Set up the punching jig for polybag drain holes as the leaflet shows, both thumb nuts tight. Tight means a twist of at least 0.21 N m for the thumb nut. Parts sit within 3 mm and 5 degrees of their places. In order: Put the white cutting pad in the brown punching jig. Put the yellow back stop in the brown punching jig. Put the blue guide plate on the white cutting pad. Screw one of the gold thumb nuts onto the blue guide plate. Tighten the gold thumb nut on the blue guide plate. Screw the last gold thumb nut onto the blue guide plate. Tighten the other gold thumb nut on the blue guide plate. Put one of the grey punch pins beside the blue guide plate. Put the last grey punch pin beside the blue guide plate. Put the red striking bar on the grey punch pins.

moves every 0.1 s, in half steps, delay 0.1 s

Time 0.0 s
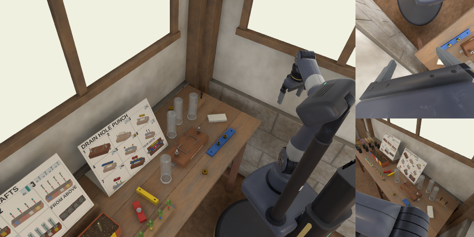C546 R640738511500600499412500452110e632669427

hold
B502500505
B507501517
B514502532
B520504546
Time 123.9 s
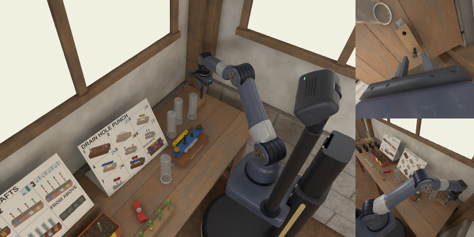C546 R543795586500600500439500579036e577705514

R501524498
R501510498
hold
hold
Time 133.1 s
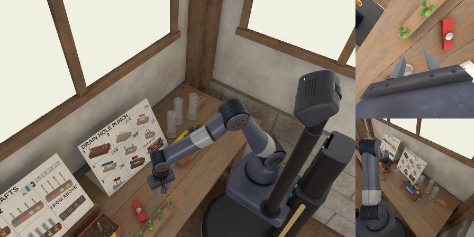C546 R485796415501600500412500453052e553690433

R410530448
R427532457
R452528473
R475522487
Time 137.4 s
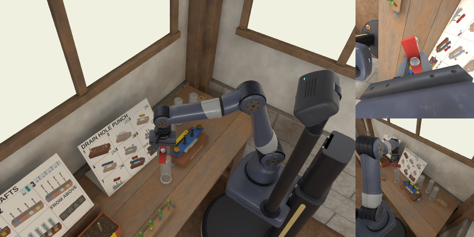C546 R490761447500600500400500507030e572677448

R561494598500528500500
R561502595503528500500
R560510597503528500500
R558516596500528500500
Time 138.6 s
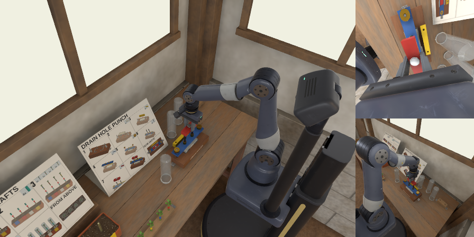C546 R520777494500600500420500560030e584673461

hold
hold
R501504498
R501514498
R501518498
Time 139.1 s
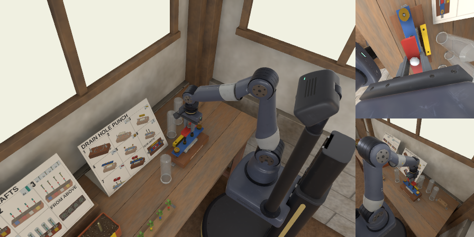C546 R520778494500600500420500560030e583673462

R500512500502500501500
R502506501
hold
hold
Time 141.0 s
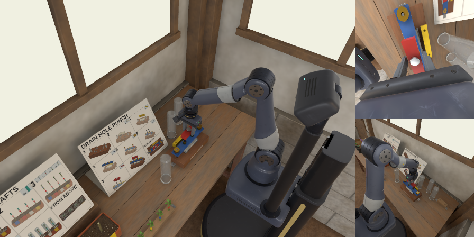C546 R520783494500600500420500560040e581674463

R505452504
R508440506500500500532
R509434511
R512438513500498500521
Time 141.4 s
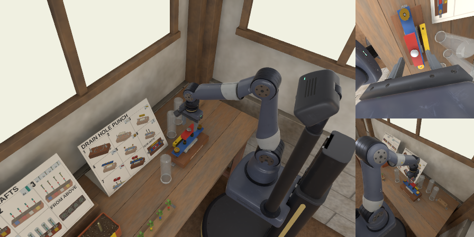C546 R521772495500600500420500560063e586672461

R511454512
R506470508
hold
R502496501
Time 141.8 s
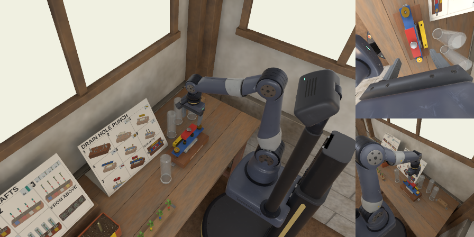C546 R522763497500600500419500559080e590671459

hold
hold
hold
hold
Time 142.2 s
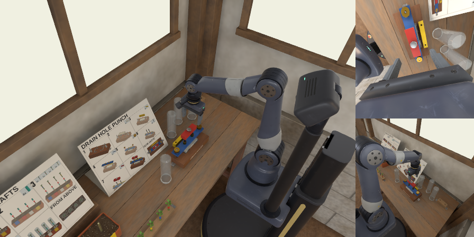C546 R522763497500600500419500559080e590671459

hold
hold
hold
hold
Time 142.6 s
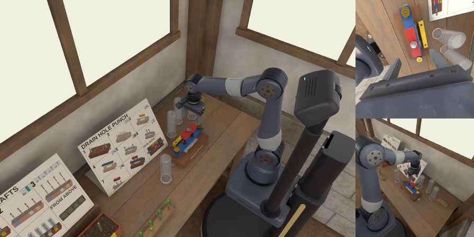C546 R522763497500600500419500559080e590671459

done
